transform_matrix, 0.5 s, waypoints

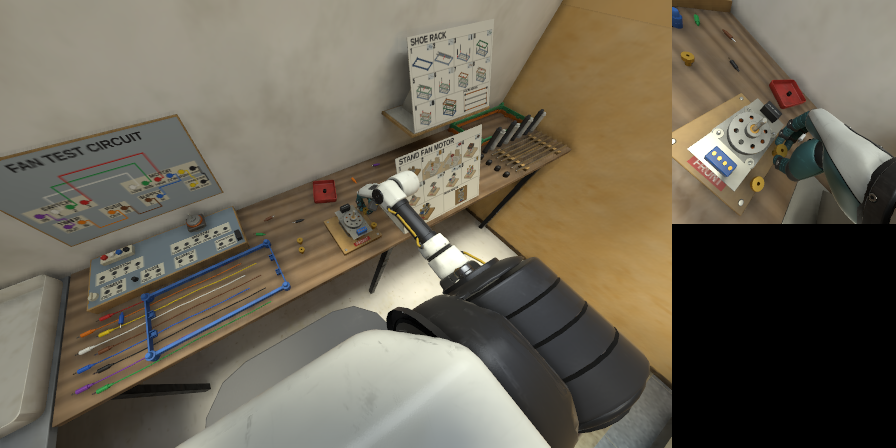R 460 -392 895, 0 -1 -100, 97 23 0, 13, tips 15 34 124, 24 61 125, 6 62 125, -10 40 58, -21 40 53. Base. Head -29 55. Camera 53 -38 1553, 50 -28 -82, -49 -87 0
matrix: -0.227 0.974 0.000 0.460 0.974 0.227 -0.011 -0.392 -0.011 -0.003 -1.000 0.895; gripper: 0.013; thumb: 0.015 0.034 0.124; index: 0.024 0.061 0.125; middle: 0.006 0.062 0.125; ring: -0.010 0.040 0.058; little: -0.021 0.040 0.053
base: 0.000 0.000 0.000
head: -0.507 0.958

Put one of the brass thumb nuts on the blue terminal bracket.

matrix: -0.518 0.855 -0.001 0.424 0.855 0.518 -0.004 -0.370 -0.003 -0.003 -1.000 0.910; gripper: 0.000; thumb: 0.016 0.042 0.121; index: 0.023 0.057 0.124; middle: 0.006 0.057 0.123; ring: -0.010 0.041 0.057; little: -0.021 0.041 0.052
base: 0.000 0.000 -0.001
head: -0.511 0.957
